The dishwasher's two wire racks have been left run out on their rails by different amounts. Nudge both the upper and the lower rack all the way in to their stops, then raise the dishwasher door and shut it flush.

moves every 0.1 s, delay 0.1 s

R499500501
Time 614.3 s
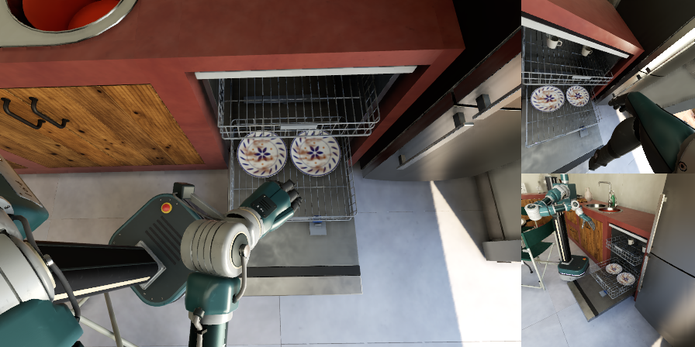C573 R497644274500600499570500572096t515488623i521606624m504606625r487607622l472604602e469603175

R499502501
R499506501e498508499
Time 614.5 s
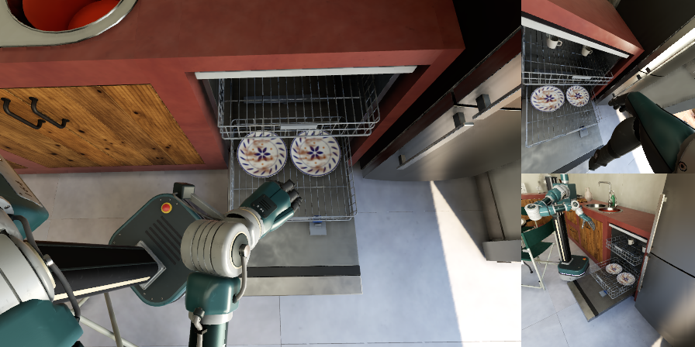C573 R497644275500600499570500572096t515488623i521606624m504606625r487607622l472604602e469603175

R499513500e498516499
R499519500e498522499
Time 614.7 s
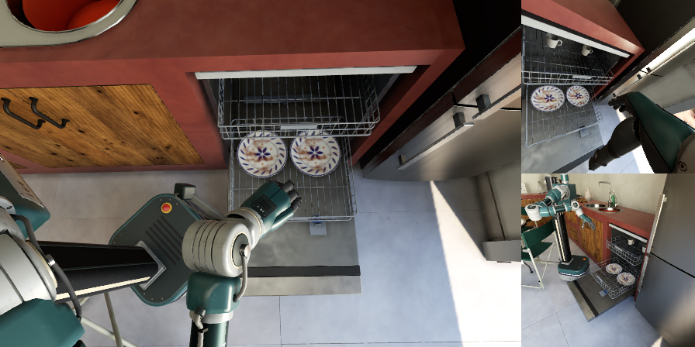C573 R497646275500600499570500572096t515488623i521606624m504606625r487607622l472604602e469604175

R499524501e498524499
R499527501e497525499
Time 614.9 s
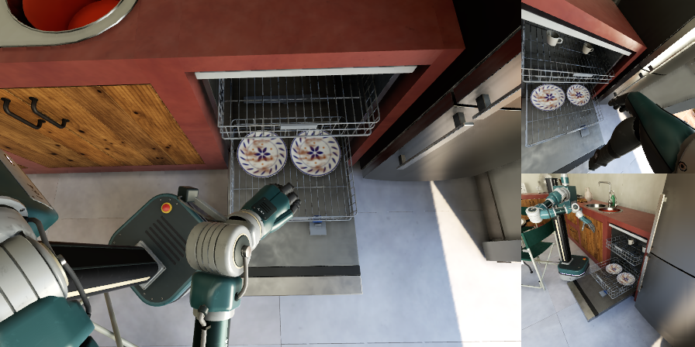C573 R497651274500600499570500572096t515488623i521606624m504606625r487607622l472604602e469609175

R499526501e497524499
R499522500e498522499
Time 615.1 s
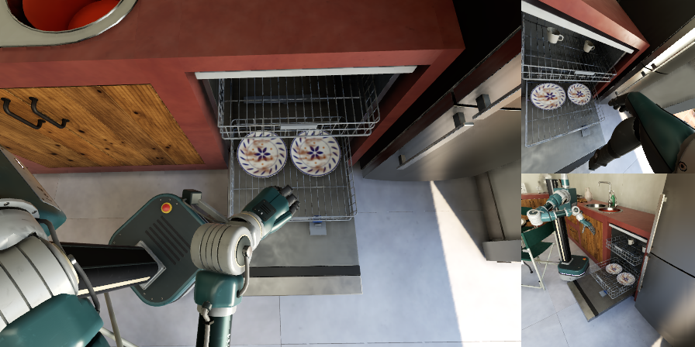C573 R497657274500600499570500572096t515488623i521606624m504606625r487607622l472604602e469614175

R499521501e498522499
R499520501e498521499
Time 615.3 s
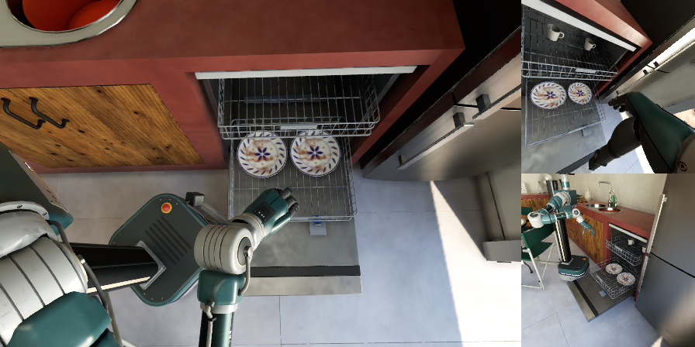C573 R497662274500600499570500572096t515488623i521606624m504606625r487607622l472604602e469618175

R499519501e498520499
R499517500e498520499
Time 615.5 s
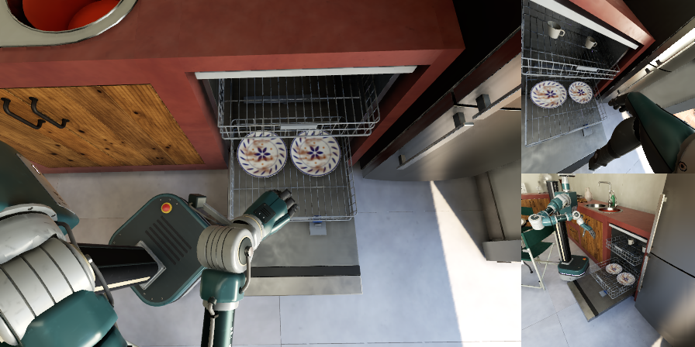C573 R497666275500600500570500572096t515488623i521606624m504606625r487607622l472604602e468623175

R499519500e498521499
R499520500e499521499
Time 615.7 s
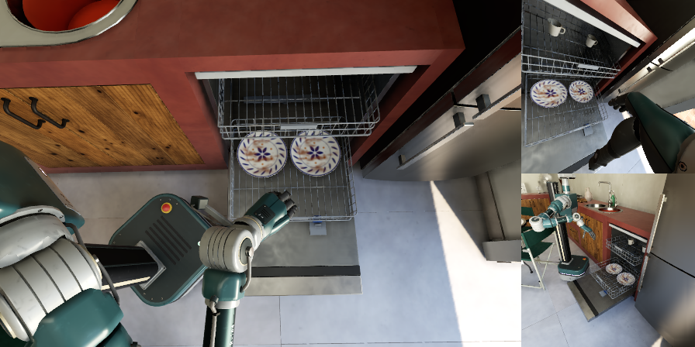C573 R497670274500600499570500572096t515488623i521606624m504606625r487607622l472604602e468627175

R499521501e499522499
R499520501e499522500
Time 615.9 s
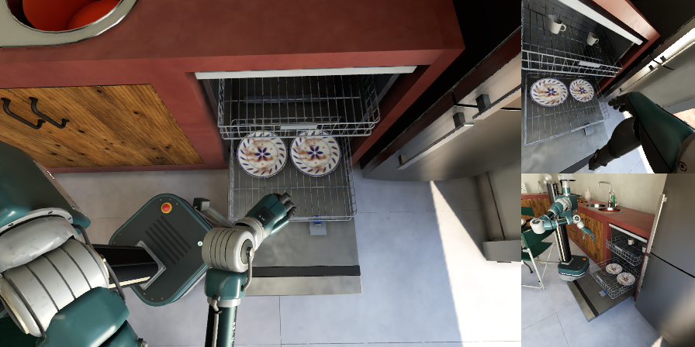C573 R497674274500600499570500572096t515488623i521606624m504606625r487607622l472604602e468631175

R499516501e499521500
R499510500e500516499
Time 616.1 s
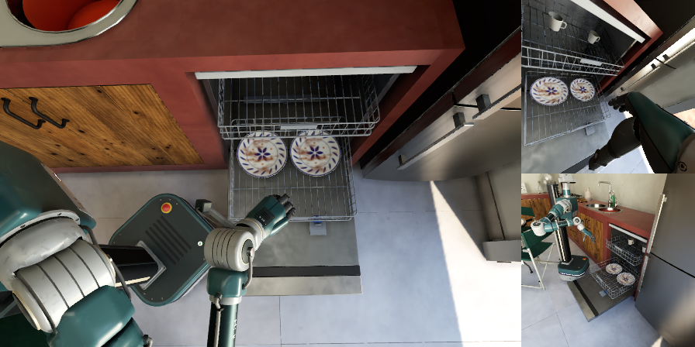C573 R497679274500600499570500572096t515488623i521606624m504606625r487607622l472604602e469636175

Re499508499
hold
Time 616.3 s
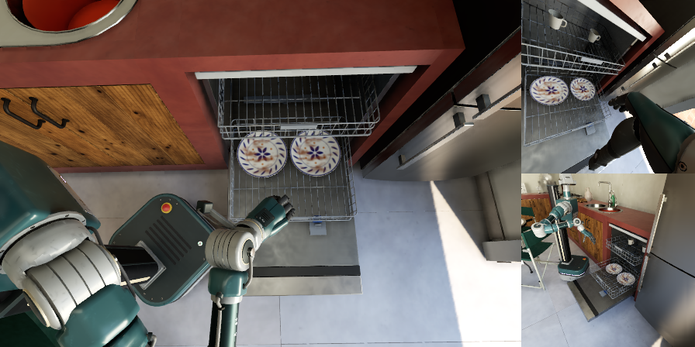C573 R497680274500600499570500572096t515488623i521606624m504606625r487607622l472604602e469639175

hold
R499501501
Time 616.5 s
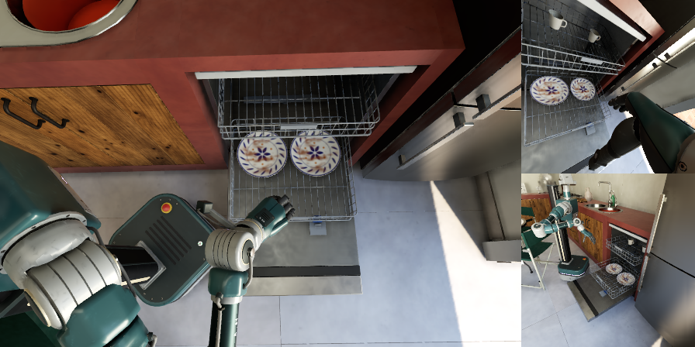C573 R497680274500600499570500572096t515488623i521606624m504606625r487607622l472604602e469639175

hold
R500502503502500500500
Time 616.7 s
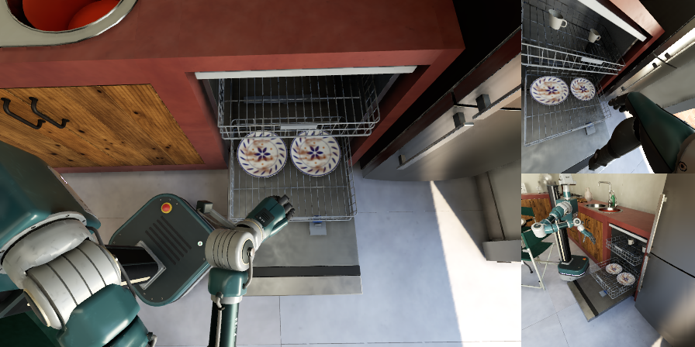C573 R497680274500600499570500572096t515488623i521606624m504606625r487607622l472604602e469639175

R503507508506501503500
R507514514511502506500
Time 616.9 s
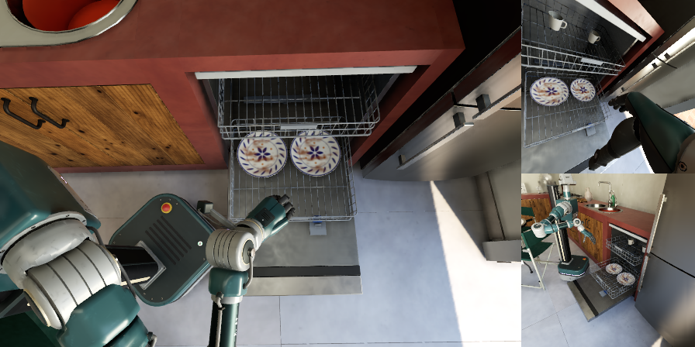C573 R497681275500600502570499572096t515488623i521606624m504606625r487607622l472604602e469640175

R510518518515503508500
R511519521516503510500
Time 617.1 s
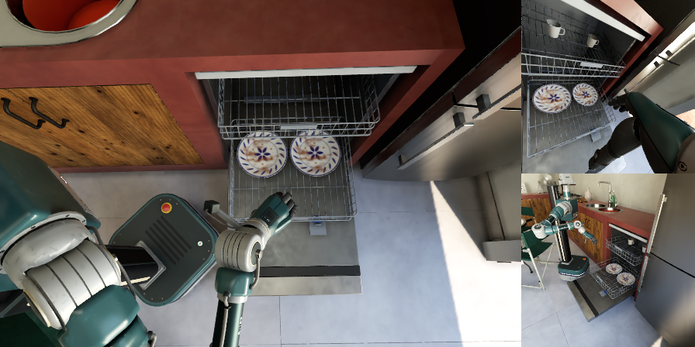C573 R499684279494599511571497570096t515488623i521606624m504606625r487607622l472604602e468642175

R511520522516502511500
R512520523516502511500
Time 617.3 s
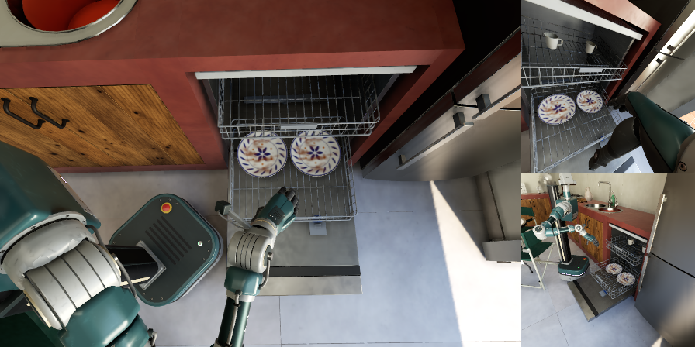C573 R501688284487597522573494568096t515488623i521606624m504606625r487607622l472604602e466646176

R512521523516503511500
R511521524516503512500
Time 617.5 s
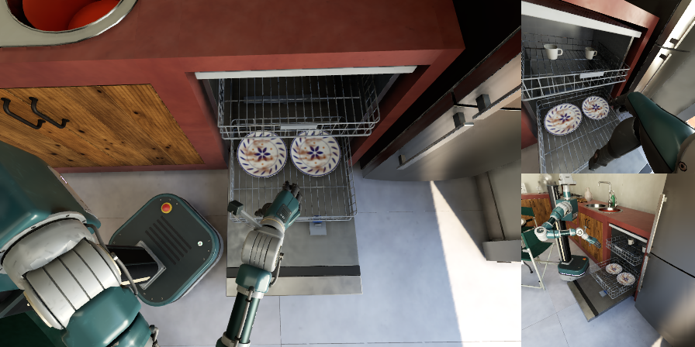C573 R503693289479592533574493566096t515488623i521606624m504606625r487607622l472604602e466649178

R511521526516503512500
R512522529516503511500
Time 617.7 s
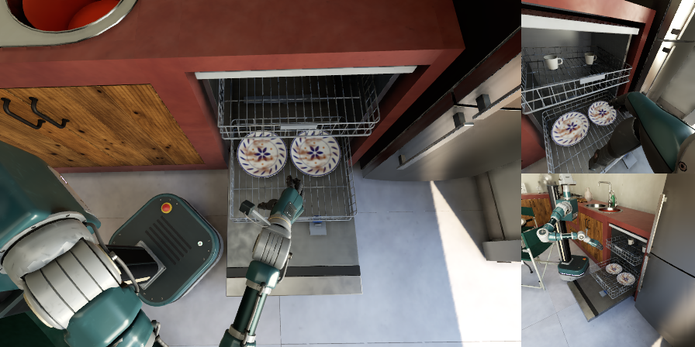C573 R506698296471583547577492563096t515488623i521606624m504606625r487607622l472604602e467655183

R512522535516503511500
R511521541514503510500
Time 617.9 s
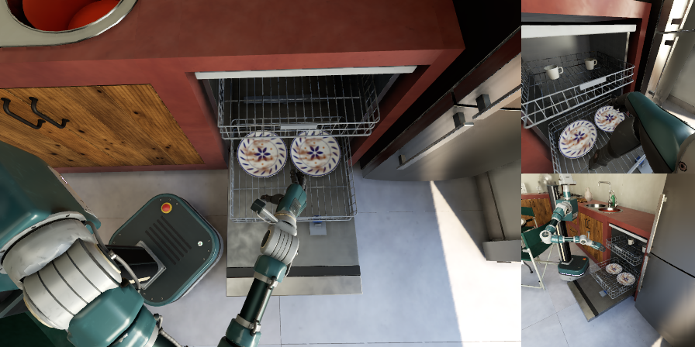C573 R508702301467577554579491561096t515488623i521606624m504606625r487607622l472604602e468658185

R509518544510502508500
R506514545507501505500
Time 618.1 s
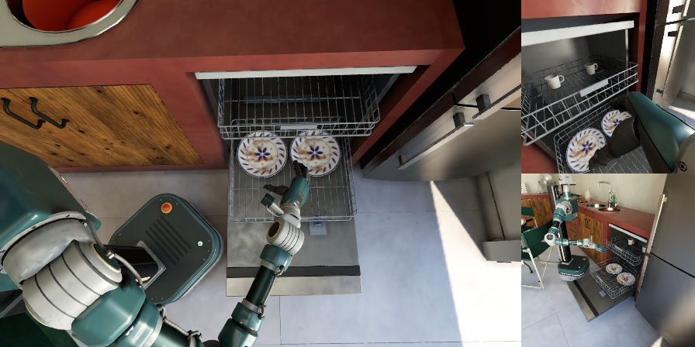C573 R511706310462569562580491559096t515488623i521606624m504606625r487607622l472604602e469665193

R504509545504500504500
R502505543502500503500
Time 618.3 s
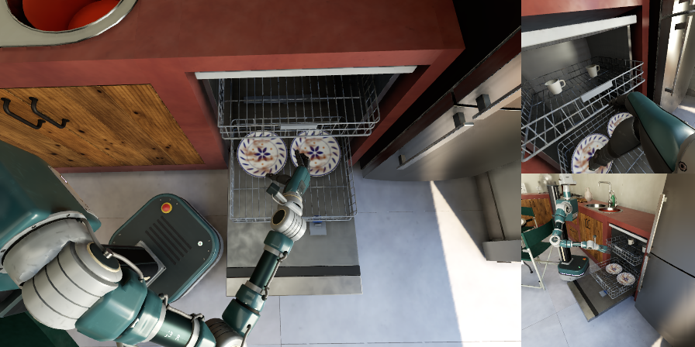C573 R512709320460564565581492558096t515488623i521606624m504606625r487607622l472604602e470671202

R501501538
R499500531501500500500
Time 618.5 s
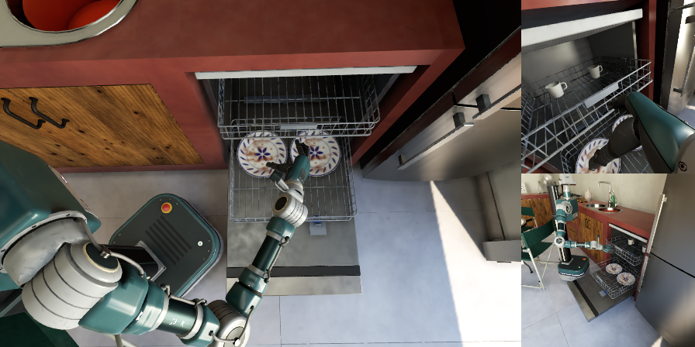C573 R513710329458563566581493558096t515488623i521606624m504606625r487607622l472604602e471675211

R499499525
R498499522
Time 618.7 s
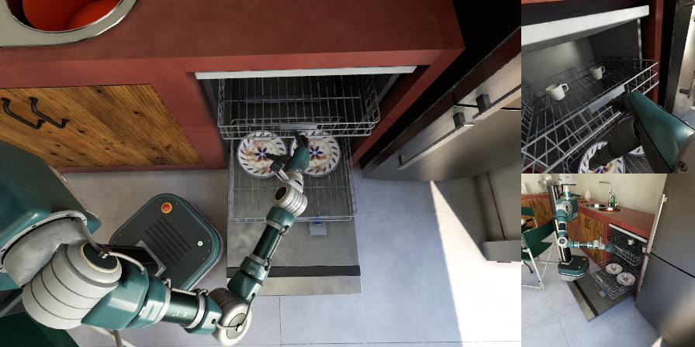C573 R513710336458562566581493558096t515488623i521606624m504606625r487607622l472604602e472678219

R498499523
R497499528
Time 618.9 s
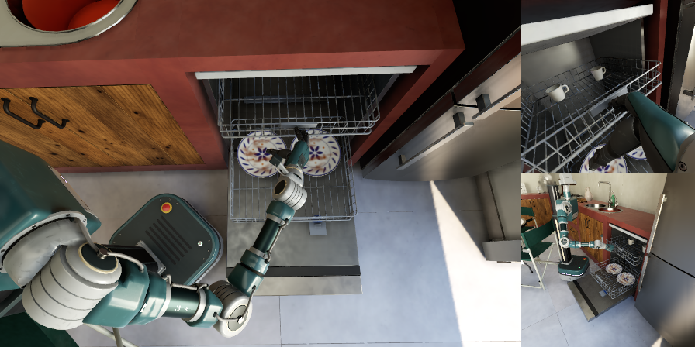C573 R513710341459562566581492558096t515488623i520605625m504606625r487607622l472604602e472679223

R498499535
R497499541i502502499
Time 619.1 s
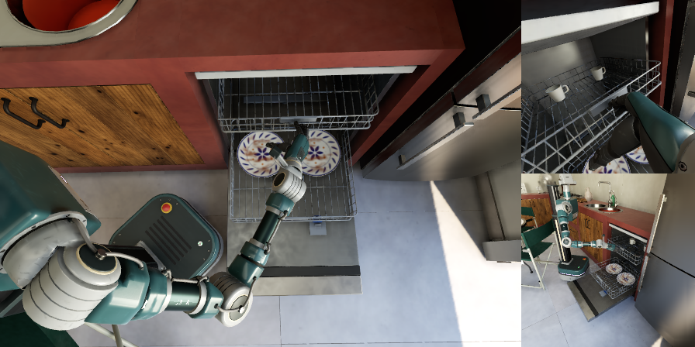C573 R513710345459562566581492558096t515488623i520604625m504606625r487607622l472604602e472680226

R497499543
R497499542i502503499
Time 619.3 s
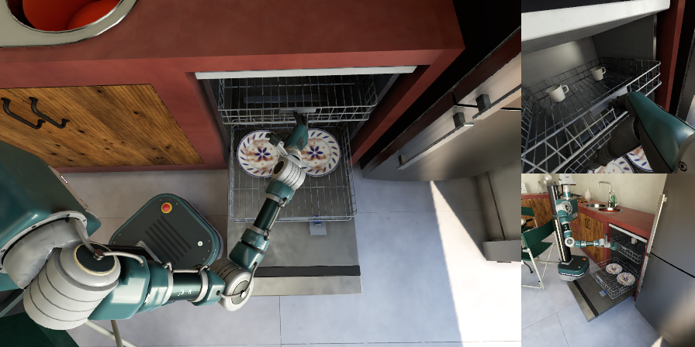C573 R513710354458562566581492558096t515488623i520605624m504606625r487607622l472604602e473681234

R497499540
R497498535
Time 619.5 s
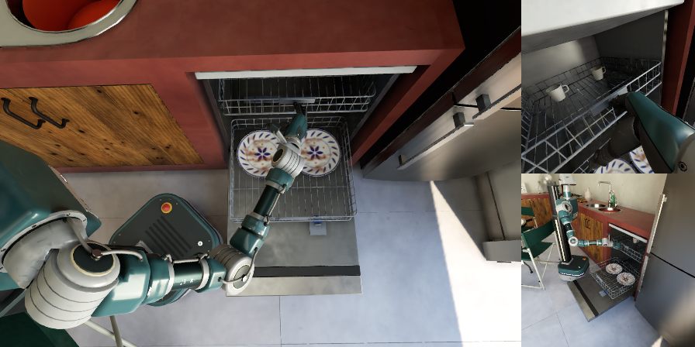C573 R513710363458562566581493558096t515488623i520606624m504606625r487607622l472604602e473681243

R498498526i502501500
R498498517
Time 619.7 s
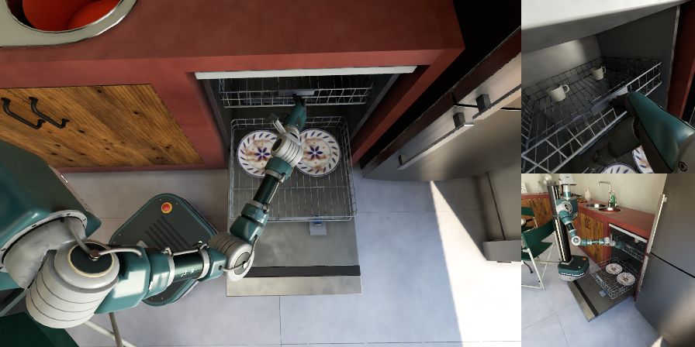C573 R512710370458562566581493558096t515488623i520606624m504606625r487607622l472604602e473680250

R498499511
R498499510i502501500
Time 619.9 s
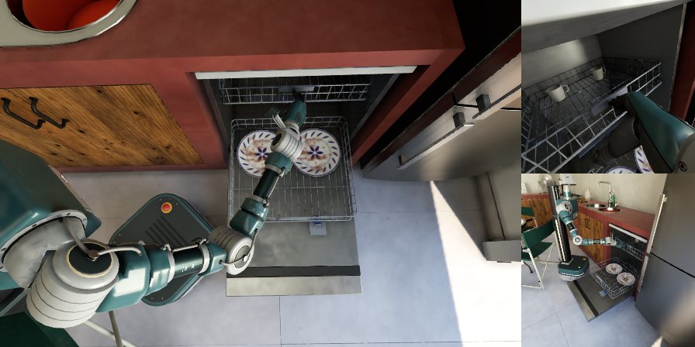C573 R512710373458562566581493558096t515488623i521606624m504606625r487607622l472604602e473680254

R499499510
R498499509
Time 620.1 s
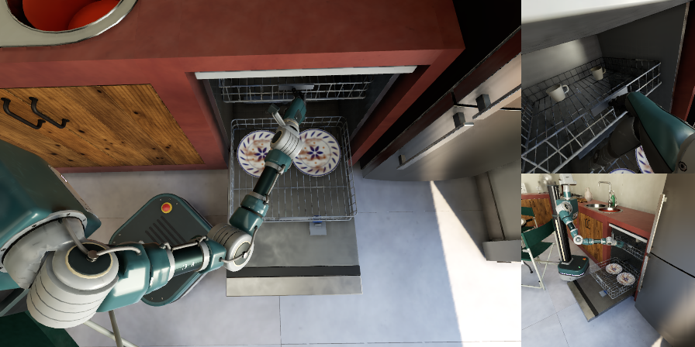C573 R513710374459562567582492557096t515488623i520604625m504606625r487607622l472604602e473680256

hold
Ri504506498
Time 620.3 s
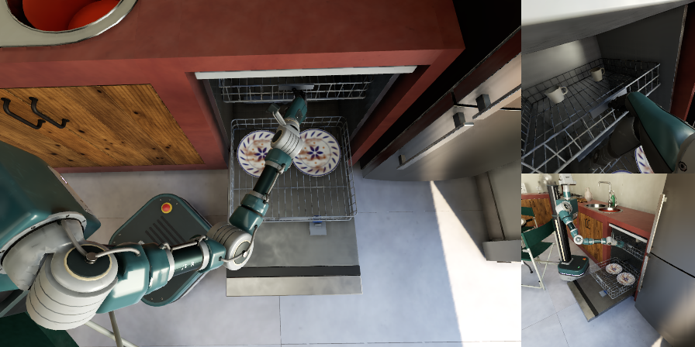C573 R513709375460562567582492557096t515488623i520601626m504606625r487607622l472604602e473679257

Ri504508497
Ri505509497
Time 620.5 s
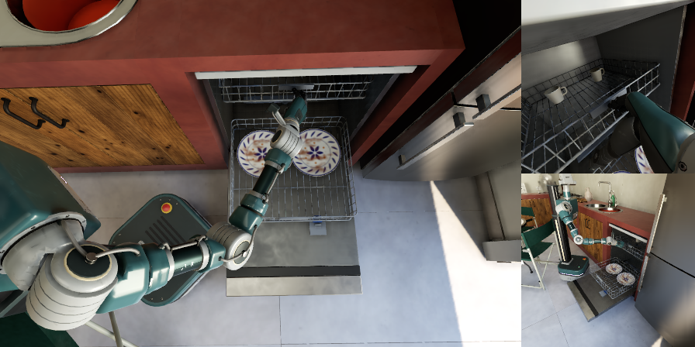C573 R513709375460562568582492556096t515488623i520600626m504606625r487607622l472604602e473679257

R494501503i505510496
R494501494i505511496
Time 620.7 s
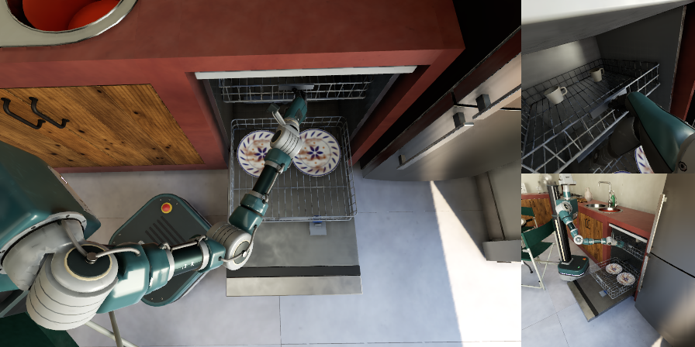C573 R513709375460562568582492556096t515488623i520601625m504606625r487607622l472604602e472679257

R496500481i505509497
R500499463i504502500
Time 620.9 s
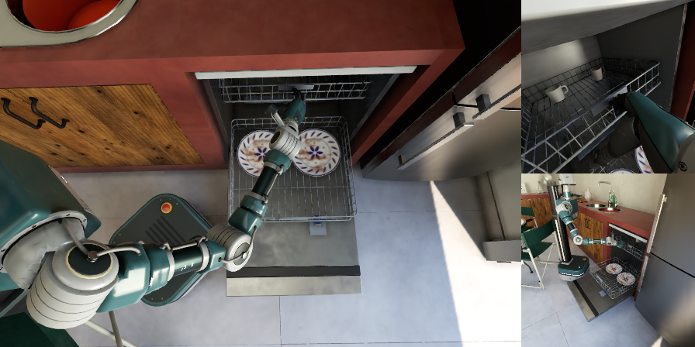C573 R512710374459562567582492557096t515488623i522609622m504606625r487607622l472604602e472680256

R502500448i499497502
R502500441i497496502
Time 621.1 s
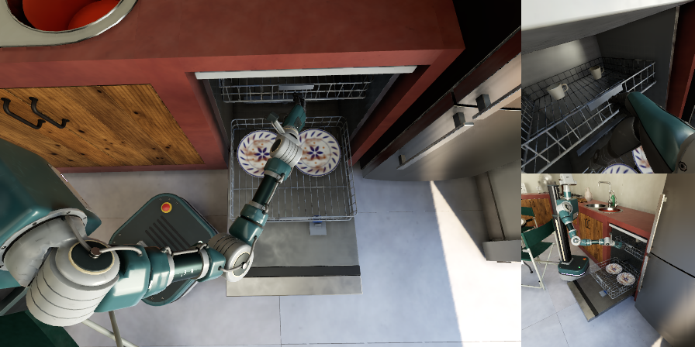C573 R512710365459562567581492558096t515488623i525610623m504606625r487607622l472604602e472681249

R501500441i497497501
R500500442
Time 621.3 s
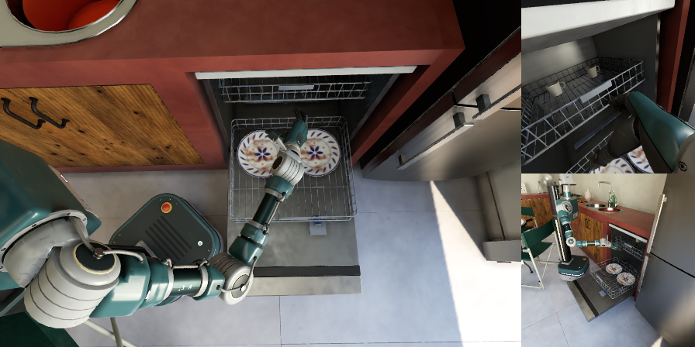C573 R513710352459562567581492557096t515488623i522607624m504606625r487607622l472604602e472681237

R500500444
R499500445
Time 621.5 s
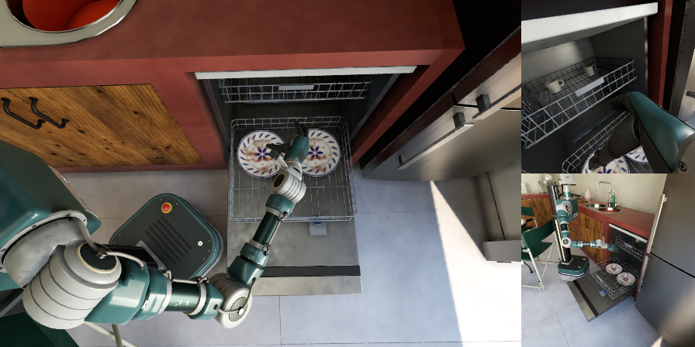C573 R513710340459562566581492558096t515488623i521606624m504606625r487607622l472604602e472680225

R500500445500500501500
R500500444
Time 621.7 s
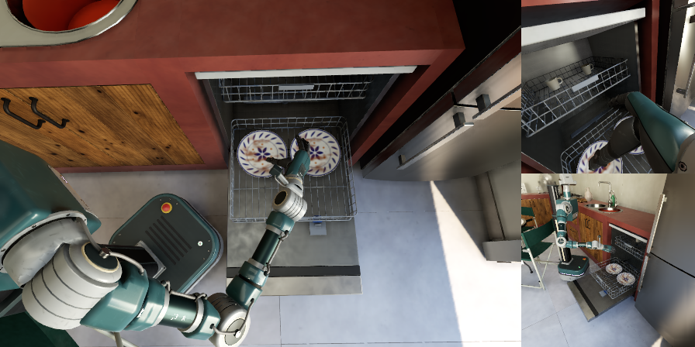C573 R513710328459562566581492558096t515488623i521606624m504606625r487607622l472604602e471677214

R500500443
R500500443
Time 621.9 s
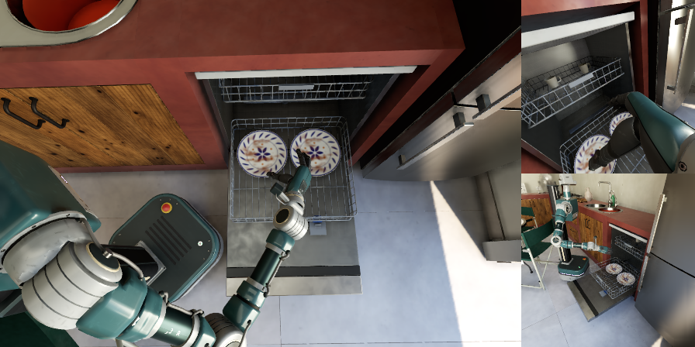C573 R513710316459562566581493558096t515488623i521606624m504606625r487607622l472604602e469673204

R501500443
R501500444
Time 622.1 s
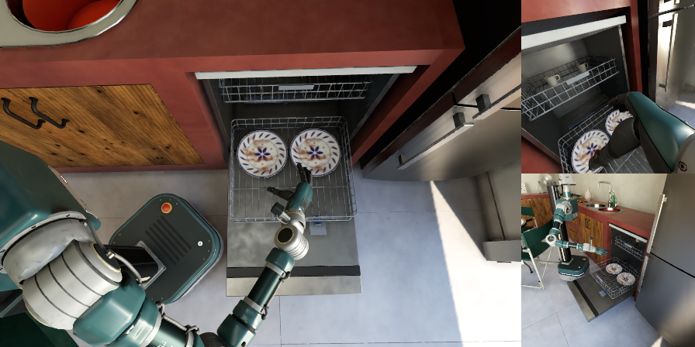C573 R513710304459562566581493558096t515488623i521606624m504606625r487607622l472604602e466669195

R501500443
R500500443
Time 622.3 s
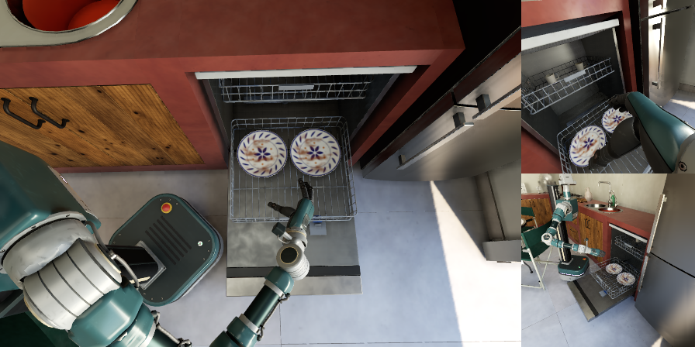C573 R514709292459562566581492558096t515488623i521606624m504606625r487607622l472604602e461666188

R500501444
R500501448
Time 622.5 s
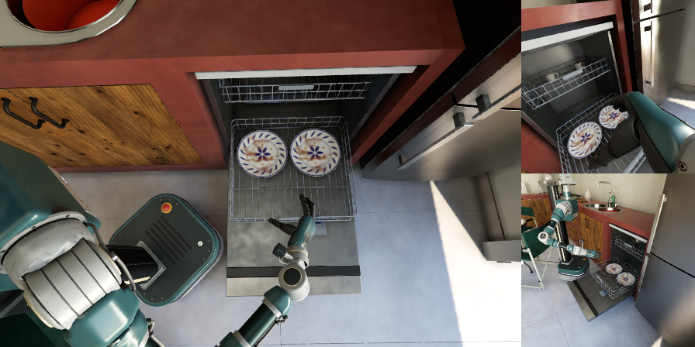C573 R514709280458562566581492558096t515488623i521606624m504606625r487607622l472604602e455665183

R500501455
R500500468
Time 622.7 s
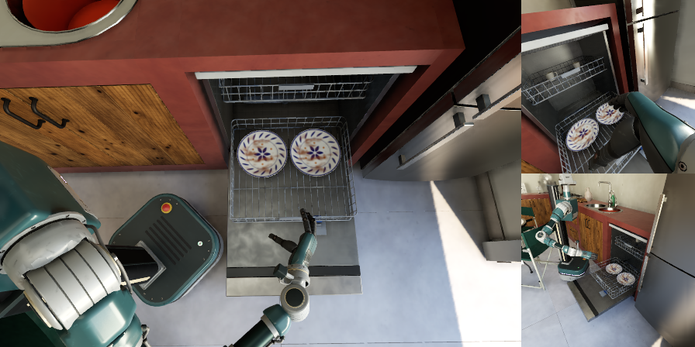C573 R514709269458562566581492558096t515488623i521606624m504606625r487607622l472604602e449664179

R500500480
R500500491
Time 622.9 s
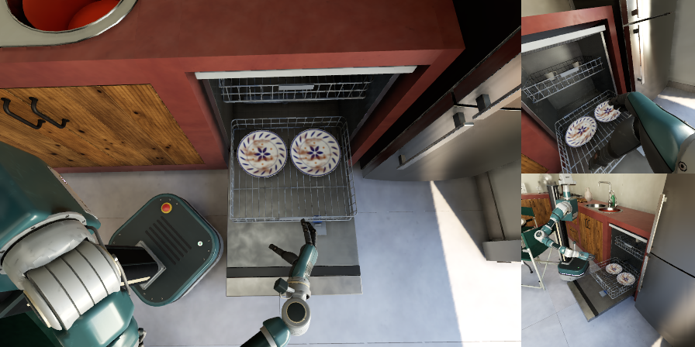C573 R514709263458562566581492558096t515488623i521606624m504606625r487607622l472604602e446663177

hold
hold
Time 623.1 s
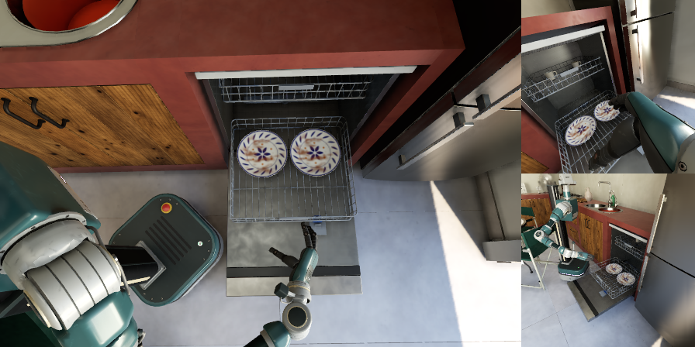C573 R514709261458562566581493558096t515488623i521606624m504606625r487607622l472604602e445663177

hold
R499500500
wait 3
R499500501
R499502501
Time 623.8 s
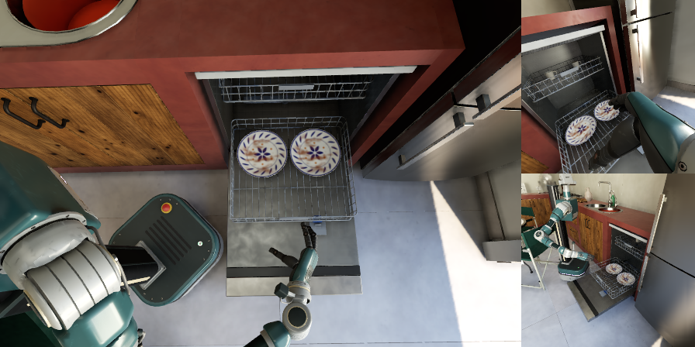C573 R514710261458562566581493558096t515488623i521606624m504606625r487607622l472604602e445663177

R499506500e500505499
R499510500e500510499
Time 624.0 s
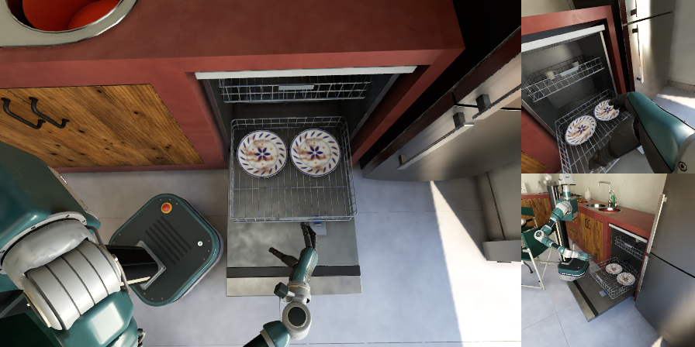C573 R514710261458562566581493558096t515488623i521606624m504606625r487607622l472604602e445663177

R499514500e500514499
R499516501e500518500
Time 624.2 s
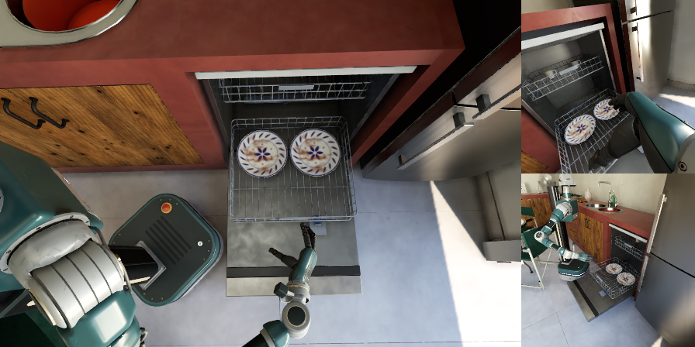C573 R514713261458562566581493558096t515488623i521606624m504606625r487607622l472604602e445665177

R499520501e500521500
R500524500e500524501
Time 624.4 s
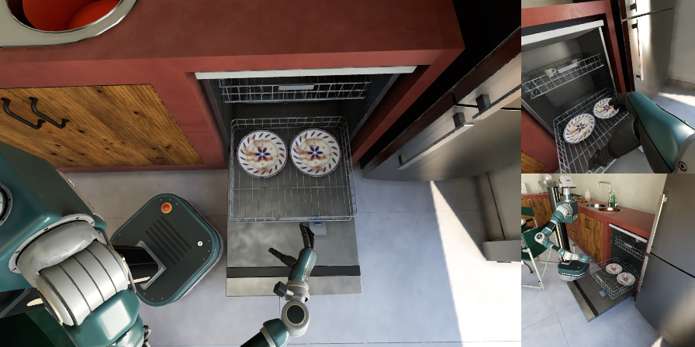C573 R514717261458562566581493558096t515488623i521606624m504606625r487607622l472604602e445668177

R500527500e500526503
R499525501e499525502
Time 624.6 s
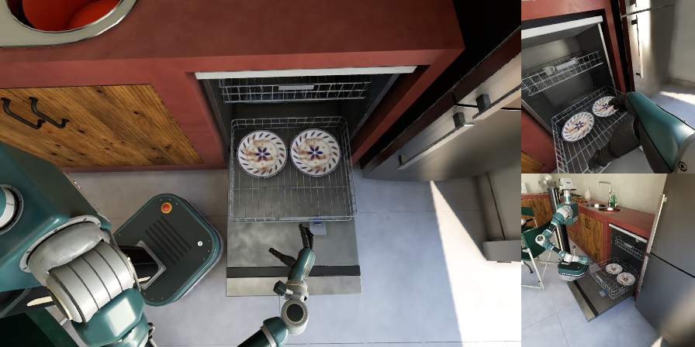C573 R514723261458562566581493558096t515488623i521606624m504606625r487607622l472604602e445673177

R499523501e499523501
R499521500e500522500
